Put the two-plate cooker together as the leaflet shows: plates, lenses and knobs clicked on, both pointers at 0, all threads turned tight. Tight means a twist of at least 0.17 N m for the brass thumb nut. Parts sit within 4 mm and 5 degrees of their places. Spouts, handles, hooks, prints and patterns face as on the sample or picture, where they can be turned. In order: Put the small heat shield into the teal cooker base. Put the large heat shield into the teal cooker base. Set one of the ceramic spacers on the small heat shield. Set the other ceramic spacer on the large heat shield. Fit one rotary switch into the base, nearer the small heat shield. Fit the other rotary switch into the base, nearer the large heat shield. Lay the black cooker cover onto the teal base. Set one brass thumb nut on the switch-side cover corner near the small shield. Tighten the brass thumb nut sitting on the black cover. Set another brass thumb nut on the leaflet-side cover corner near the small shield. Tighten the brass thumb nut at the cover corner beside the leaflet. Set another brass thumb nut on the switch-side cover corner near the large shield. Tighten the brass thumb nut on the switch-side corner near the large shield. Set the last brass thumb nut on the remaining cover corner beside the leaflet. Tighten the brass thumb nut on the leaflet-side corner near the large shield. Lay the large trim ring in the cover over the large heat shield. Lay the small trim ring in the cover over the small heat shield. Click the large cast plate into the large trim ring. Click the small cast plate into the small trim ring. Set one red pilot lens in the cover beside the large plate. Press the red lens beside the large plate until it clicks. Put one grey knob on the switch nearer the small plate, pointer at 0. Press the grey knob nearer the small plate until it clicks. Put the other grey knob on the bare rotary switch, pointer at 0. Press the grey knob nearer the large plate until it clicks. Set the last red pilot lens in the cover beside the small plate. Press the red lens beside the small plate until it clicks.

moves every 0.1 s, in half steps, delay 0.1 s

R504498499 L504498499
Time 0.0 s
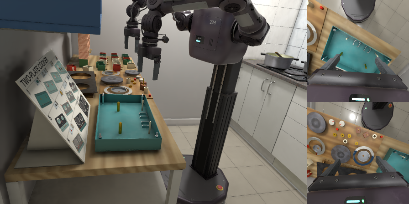C524 R474566581500600500557500418110e513475643 L501574481500600500557500418110e571488457

R504492499 L504494499
R502478500e497480494 L504480499e496484503
R502462502e497464494 L504462499e496466503
R504452501e497456496 L504450501e496458503
R506450501e499456494 L504450501e497458505
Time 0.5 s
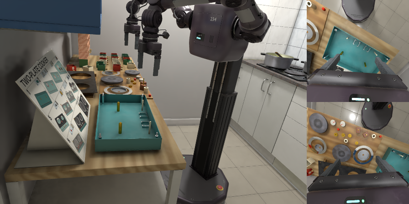C524 R474560581500600500557500418110e513471643 L501568481500600500557500418110e571484457

R504456499e497458494 L504458499e495462505
R502462500e495460493 L502464500e494464503
R502468500e493462493 L502468500e494466501
R504480499e491470494 L504480499e494476501
hold
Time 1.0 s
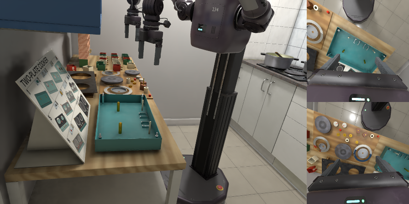C524 R474550581500600500557500418110e513460643 L501557481500600500557500418110e571473458

hold
hold
hold
R502500502 L504502499
R504522501 L508522500
R504548499 L514546501
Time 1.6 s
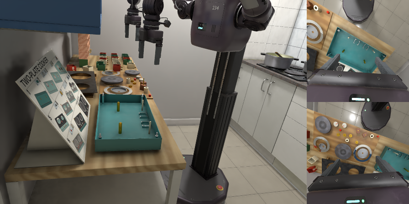C524 R474550581500600500557500418110e513459643 L501557481500600500557500418110e571472457

R502574500 L519572503
R502592500 L523590504
R504600499 L525598503e492546487
R504598499 L525592503e492542491
R504596501 L521572504
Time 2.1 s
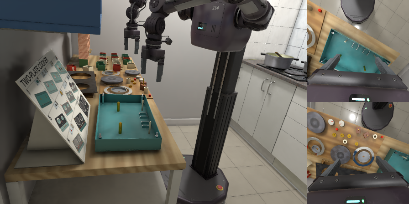C524 R474572581501600500557500418110e504466640 L506578482500600500558500418110e569482453

R504592501 L515550503
R504574499 L509526502
R504552499
R502524502
R504504499
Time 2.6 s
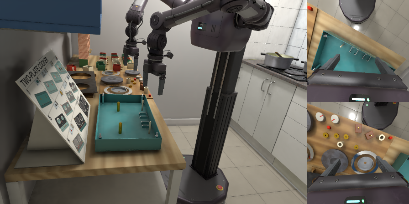C524 R474595581500600500557500418110e494474633 L509591483500600500558500418110e568489452

R504496499
hold
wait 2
L504498499
R504496499 L506498499
hold
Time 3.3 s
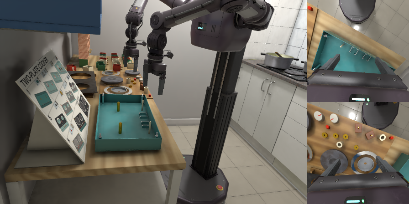C524 R474595581500600500557500418110e494475633 L509590483500600500557500418110e569488452

hold
hold
hold
R504498501 L502498502500502502500
L500500508503504504500
L493502516505510505500
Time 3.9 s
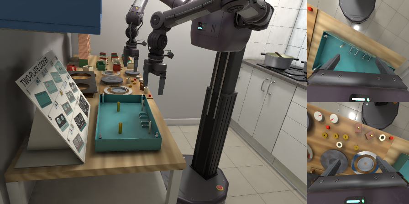C524 R474595581500600500557500418110e494475633 L509590483499600500557501418110e569488452

L488506525508514509500e499522496
L482506534508518513500e502530491
L477506539511522516500e502536491
L472502544512526520500e504538491
L468500547511528524500e510544486
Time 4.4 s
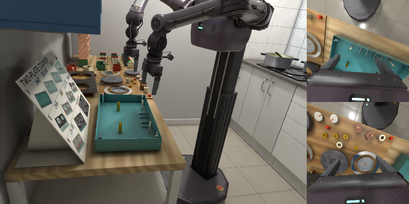C524 R475595581500600500557500418110e494475633 L503592492489599510541513410110e570494450

L463494550511530528500e512552488
Re500502498 L456488547510528533500e516556487
L452482539507526537500e522558486
L449474530504524542500e526560487
L446468516500520545500e532566488
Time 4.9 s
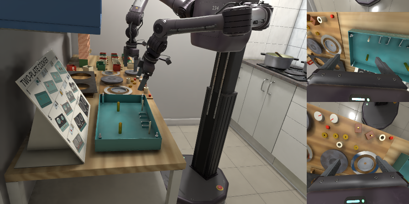C524 R474595581500600500557500418110e494475633 L491589504465590524509529405110e574508446

L445462500496516545500e535568491
L447458488490512545500e538570495
L449454475484508546500e537574503
L451452468480502544500e538572507
L456448470477498541500e532572516
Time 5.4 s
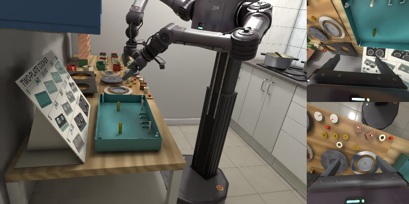C524 R474595581500600500557500418110e494475633 L475578502433571523487519403110e584526444

L457444476476496537500e524578530
L461444485480492532500e516582544
L466446490483488528500e511584557
L471450489488484523500e505584572
L484462479492478514500e505582582
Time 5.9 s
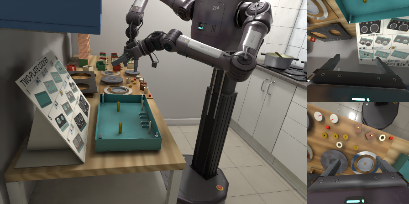C524 R474595581500600500557500418110e494475633 L463564496414550505492496400110e590548453

L498480458493474503500e507574590
L515502430492472491500e511562590
L536528408492474479500e513548579
L555548392490478469500e515536566
L574562382489482461500e514526554
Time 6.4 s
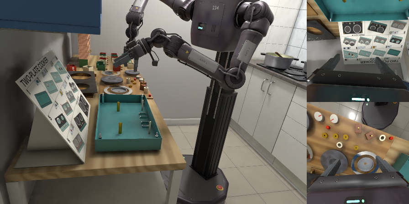C524 R475595581500600500557500418110e494475633 L467565478420557481515488402110e594567477

L590568381488488456500e514518540
L603570389491494451500e511512528
L611568400495500450500e510508519
L616564411497504452500e510506510
L616558425502508455500
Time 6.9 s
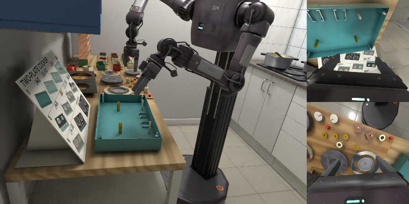C524 R475595581500600500557500418110e494475633 L494585447453583471513474404110e600573488

L613550440506510458500
L611544453511512461500
L604538466514512467500e507502503
L595534476515512473500e510502500
L586528482514512477500
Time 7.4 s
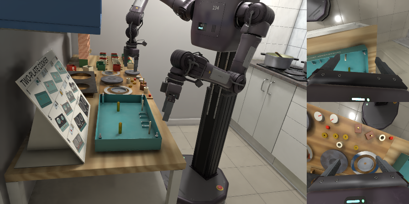C524 R475595581500600500557500418110e494475633 L524599434483597484494483402110e603575492

L575522490515510481500
L564518496513508483500
R502498500 L553514498512508488500
L540510498511506492500e505500495
L529506501507504495500e505500493
